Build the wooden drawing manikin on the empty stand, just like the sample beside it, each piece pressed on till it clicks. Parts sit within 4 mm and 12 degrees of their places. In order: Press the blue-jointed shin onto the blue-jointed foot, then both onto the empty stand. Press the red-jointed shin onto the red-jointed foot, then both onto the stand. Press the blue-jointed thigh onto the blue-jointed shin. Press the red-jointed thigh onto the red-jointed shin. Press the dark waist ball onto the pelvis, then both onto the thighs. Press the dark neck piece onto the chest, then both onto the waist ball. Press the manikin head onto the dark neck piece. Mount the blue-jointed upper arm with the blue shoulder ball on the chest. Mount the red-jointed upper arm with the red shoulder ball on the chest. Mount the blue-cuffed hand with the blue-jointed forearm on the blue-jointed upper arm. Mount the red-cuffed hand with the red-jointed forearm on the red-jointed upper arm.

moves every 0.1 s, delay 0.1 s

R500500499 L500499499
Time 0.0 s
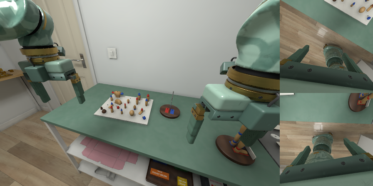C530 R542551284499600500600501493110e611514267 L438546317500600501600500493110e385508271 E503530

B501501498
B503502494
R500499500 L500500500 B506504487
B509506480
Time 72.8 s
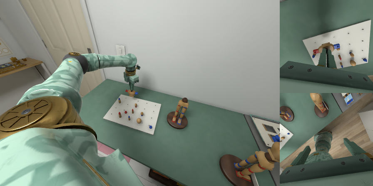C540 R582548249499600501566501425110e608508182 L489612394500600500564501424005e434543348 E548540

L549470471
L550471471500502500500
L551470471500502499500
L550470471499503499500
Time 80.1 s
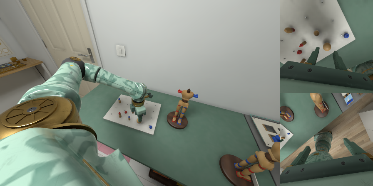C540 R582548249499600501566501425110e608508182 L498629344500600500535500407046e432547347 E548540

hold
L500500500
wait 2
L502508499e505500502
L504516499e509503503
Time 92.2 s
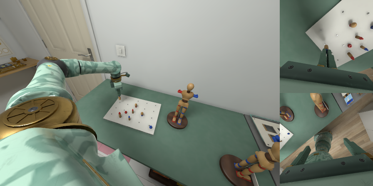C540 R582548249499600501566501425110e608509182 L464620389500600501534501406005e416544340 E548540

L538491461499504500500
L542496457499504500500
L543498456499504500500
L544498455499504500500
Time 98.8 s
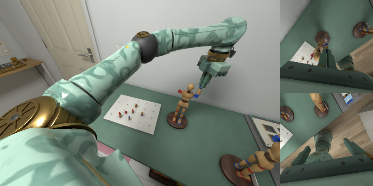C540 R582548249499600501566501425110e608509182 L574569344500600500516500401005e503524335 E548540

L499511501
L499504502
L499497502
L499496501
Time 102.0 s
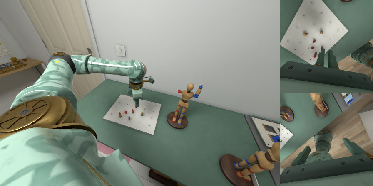C540 R582548249499600501566501425110e608509182 L493606349500600500515500401013e422542343 E548540

L445531512
L449529511
L462525508
L475521506
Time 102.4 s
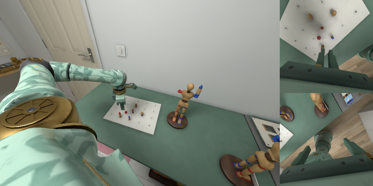C540 R582548249499600501566501425110e608509182 L474618354500600500515500401013e406543332 E548540

L488514503
L497508501
L501504500
L502502500
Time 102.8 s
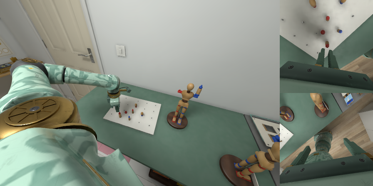C540 R582548249499600501566501425110e608509182 L465626356500600500515500401013e404542330 E548540

hold
hold
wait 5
L503502499
L506505499
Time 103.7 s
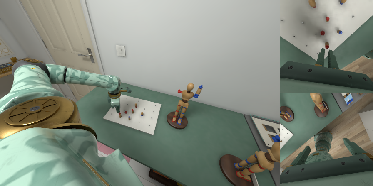C540 R582548249499600501566501425110e608509182 L465626356500600500515500401013e405543331 E548540

L505507499
L503507499
L501508499
L500509500
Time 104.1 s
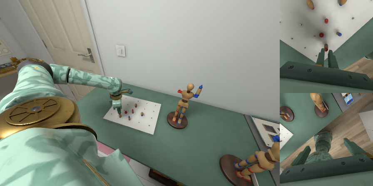C540 R582548249499600501566501425110e608509182 L467629356500600500515500401013e407543333 E548540

L499508500
L499506500
hold
hold
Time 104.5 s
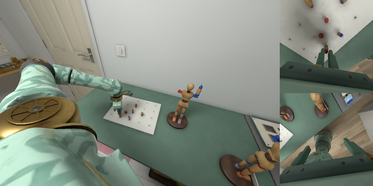C540 R582548249499600501566501425110e608509182 L467632356500600500515500401013e408544333 E548540

hold
L500500499501500500487
hold
L500499500500500500500
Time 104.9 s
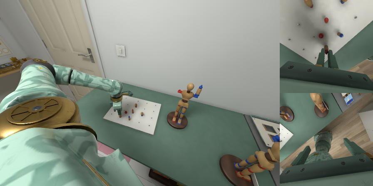C540 R582548249499600501566501425110e608509182 L467633356500600500515500401012e408544334 E548540

hold
L500497500
L500489500
L504478504
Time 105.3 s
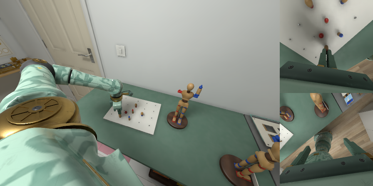C540 R582548249499600501566501425110e608509182 L467631356500600500515500401005e408544333 E548540

L511469512
L516471518
L516480519
L512492515
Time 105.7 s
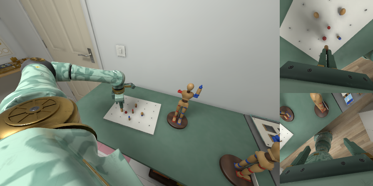C540 R582548249499600501566501425110e608509182 L471621360500600500515500401005e408543334 E548540

L506503507
L502508501
L501507499
L502505500
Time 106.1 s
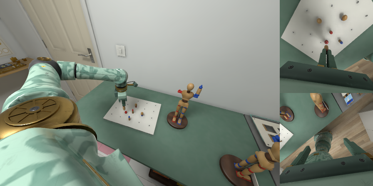C540 R582548249499600501566501425110e608509182 L475621364500600500515500401005e412544337 E548540

L501503500
hold
hold
hold
L502505501
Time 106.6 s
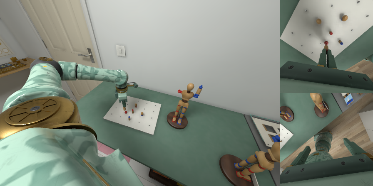C540 R582548249499600501566501425110e608509182 L475622364500600500515500401005e413544337 E548540

L505509501
L505510501
L503509501
L501510501
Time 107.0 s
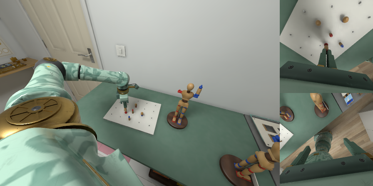C540 R582548249499600501566501425110e608509182 L477626365500600500515500401005e414545338 E548540

L499512500
L499512499
L499514499
L499514499
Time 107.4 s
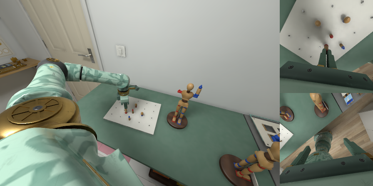C540 R582548249499600501566501425110e608509183 L477629365500600501515501401005e416545340 E548540

L498512500
L498500500
L499485499
L508468499
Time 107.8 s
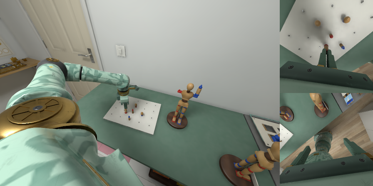C540 R582549249499600501566501425110e608509182 L477628365500600501515501401005e415545340 E548540

L519458497
L533457495
L543460495
L548461495
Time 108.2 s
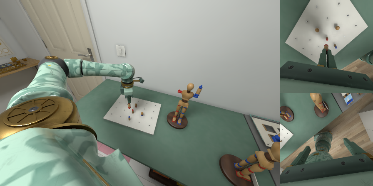C540 R582548249499600501566501425110e608509182 L486612363500600501515501401005e417544341 E548540

L549461495
L549461494e541488517
L549461494e544484515
L549462494
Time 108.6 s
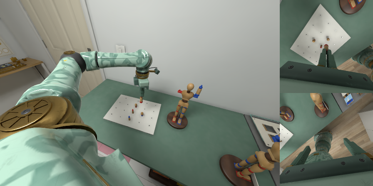C540 R582548249500600501566501425110e608509182 L504598361500600500515501401005e433541348 E548540

L548462494
L548462494
L548462494
L548462494
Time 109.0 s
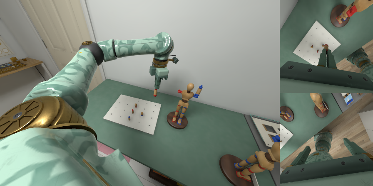C540 R582548249500600501566501425110e608509182 L526580358499600500515500401005e453534351 E548540

L548462494
L546464494
L543466495
L534477496
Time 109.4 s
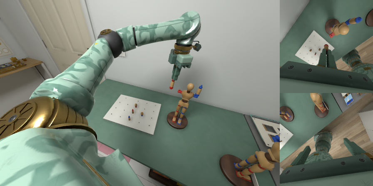C540 R582548249500600501566501425110e608508182 L544566356499600500515500401005e474524348 E548540

L525488497
L513500498
L505507499
L501509500
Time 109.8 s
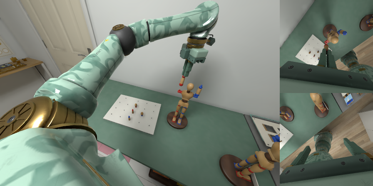C540 R582548249499600501566501425110e608509182 L555560354499600501515501401005e485520344 E548540

L500506501
L500503500
L500502500
L500501500
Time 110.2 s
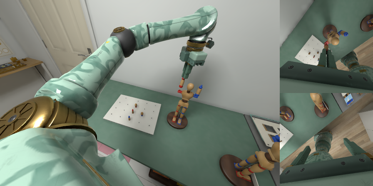C540 R582548249499600501566501425110e608509182 L555563355500600501515501401005e486522344 E548540

hold
hold
L499504499
L499509499
L500510500
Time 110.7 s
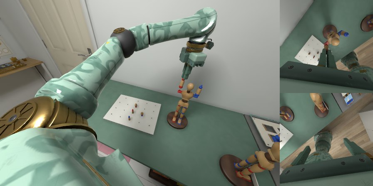C540 R582548249499600501566501425110e608509182 L555564355500600501515501401005e486522344 E548540

L501509501
L501509500
L500511499
L499512499
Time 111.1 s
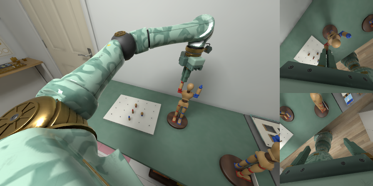C540 R582548249499600501566501425110e608509182 L556568355500600500515500401005e486525345 E548540

L499514499
L500514500
L501512500
L501505500
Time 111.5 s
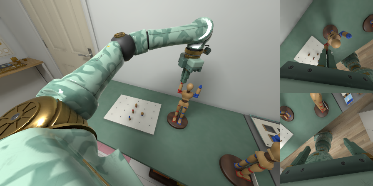C540 R583548249500600501566501425110e609509182 L556569355500600501515501401005e486526346 E548540

L501498500
L501496500
hold
hold
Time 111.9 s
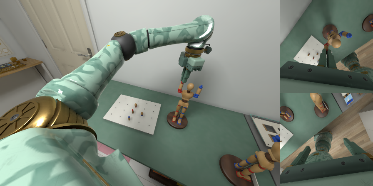C540 R582548249499600501566501425110e608509182 L556569354499600500515500401005e485525345 E548540

hold
L500497500500500500510
L499497500500500500508
hold
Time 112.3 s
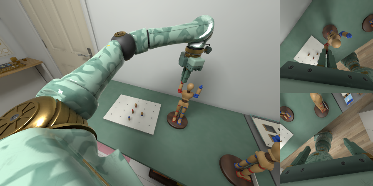C540 R582548249499600501566501425110e608508182 L556568355500600500515500401015e485525345 E548540

hold
L500500500
L500495500
L499490499
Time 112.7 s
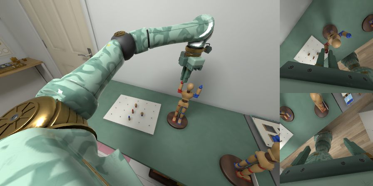C540 R582548249499600501566501425110e608509182 L556568355500600500515501401013e485525345 E548540

L492489499500501500500
L484495500500503500520
L472513502500504500500
L464532503500504500500
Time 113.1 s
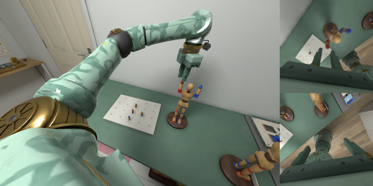C540 R582548249499600501566501425110e608509182 L551565355500600501513501401033e482523346 E548540

L458544503499504500500
L457546503499504500500
L457546502500504500500
L457547502500504500500
